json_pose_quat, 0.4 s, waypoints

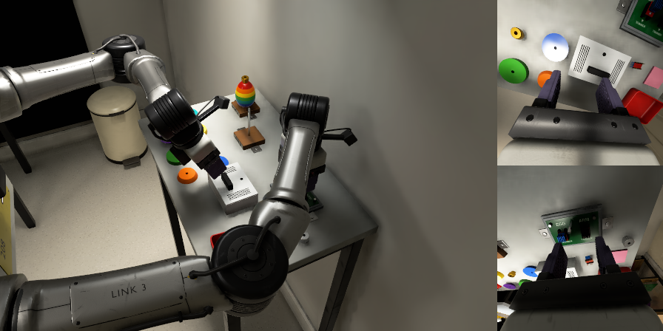R 640 -59 75, 0 0 -100, 1 -100 0, 48. L 477 57 91, 39 7 -92, 19 -98 0, 60. Base. Camera 299 -545 684, 30 65 -70, 91 -42 -1
{"right": {"position": [0.640, -0.059, 0.075], "rotation": [0.002, -1.000, -0.007, -0.002], "gripper": 0.048}, "left": {"position": [0.477, 0.057, 0.091], "rotation": [0.019, -0.975, -0.093, -0.199], "gripper": 0.060}, "base": [0.000, 0.000, 0.000]}

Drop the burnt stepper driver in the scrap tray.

{"right": {"position": [0.643, -0.070, 0.046], "rotation": [-0.001, -1.000, -0.003, 0.002], "gripper": 0.022}}
